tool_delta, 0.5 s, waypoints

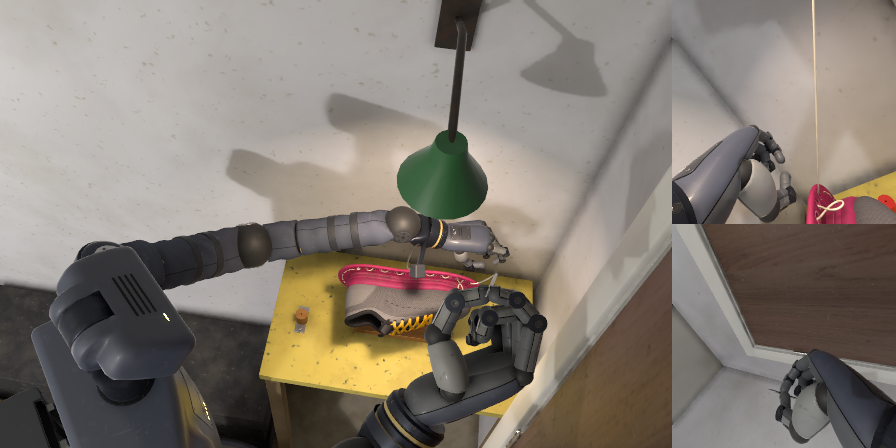R 135 500 275, 2 -69 73, 100 -6 -8, 0, tips 16 39 106, 19 50 108, 6 44 69, -10 41 61, -21 40 55. L 338 1246 724, 55 83 -7, -84 55 2, 5, tips 17 -33 106, 18 -62 108, 6 -43 74, -10 -40 66, -22 -39 59. Base. Camera 1487, 1 83 55, 100 -1 0

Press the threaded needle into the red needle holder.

R500500500t502504498i500495497m500500500r500500500l500500500 L500500500500500500501t500500500i500501500m500500500l500500500 B500500500
